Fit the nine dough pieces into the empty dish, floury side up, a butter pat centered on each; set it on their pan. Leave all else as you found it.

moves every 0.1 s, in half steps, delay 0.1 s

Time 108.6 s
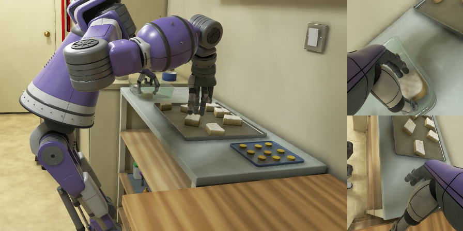C517 R519567484493597475526526593096t515488623i523606624m506606625r490540566e459533436 L472603683500600500403500474057t514490624i524418626m507418626r490459563e395503674

L503496502497500517500r500500503
L505494503492500528500
L508492502490500536500
L507490500490500540500
L503488495487500541500
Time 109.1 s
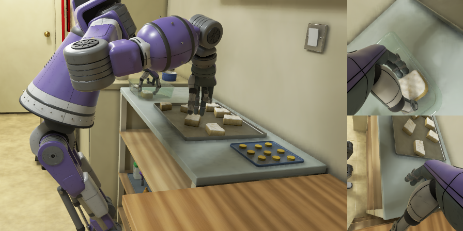C517 R519567484493596475526526593096t515488623i523606624m506606625r490540566e459533436 L472601684474596494407473474056t515489624i524418626m507418626r490459566e403503677

L499490495486500543500
L498492496489500542500
L493492496491500534500
L483494494495500520500
L481498493498500511500
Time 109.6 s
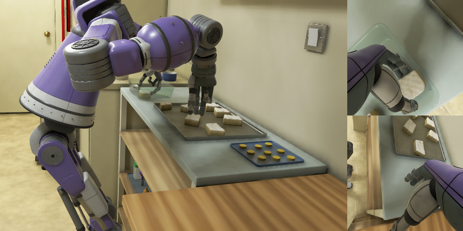C517 R519567484493596475526526593096t515488623i523606624m506606625r490540566e459533436 L470598682445582485421443479056t515489624i524418626m507417626r490459566e407518679

hold
hold
hold
L502496501
L505488503501500498500i499501500
